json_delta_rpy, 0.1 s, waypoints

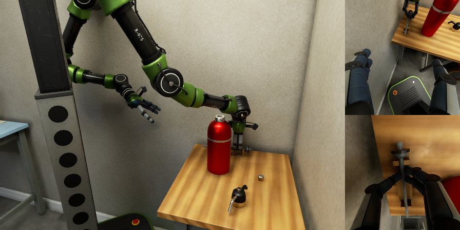R 610 -210 816, 0 0 -100, -63 -78 0, 3, tips 0 -9 145, 12 11 146, -12 11 146. L 283 19 967, 67 -38 -64, -50 -87 0, 126, tips 0 75 145, 12 -74 147, -12 -74 147. Base. Camera -48 -988 1333, 37 87 -33, 91 -40 -4

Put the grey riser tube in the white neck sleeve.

{"right": {"position": {"x": -4.5, "y": -0.6, "z": 57.4}, "rotation": {"roll": 0.6, "pitch": -5.2, "yaw": 4.5}, "grip": 0.00, "thumb": {"thumb_x": 0.0, "thumb_y": 11.9, "thumb_z": -5.2}, "index": {"index_x": 0.0, "index_y": -9.6, "index_z": -3.4}, "middle": {"middle_x": 0.0, "middle_y": -9.6, "middle_z": -3.6}}, "left": {"position": {"x": -0.5, "y": -0.1, "z": 0.1}, "thumb": {"thumb_x": 0.0, "thumb_y": 0.1, "thumb_z": 0.0}, "index": {"index_x": 0.0, "index_y": -0.1, "index_z": 0.0}, "middle": {"middle_x": 0.0, "middle_y": -0.1, "middle_z": 0.0}}, "base": {"forward": 0.0, "left": 0.1, "turn_left": 0.0}}
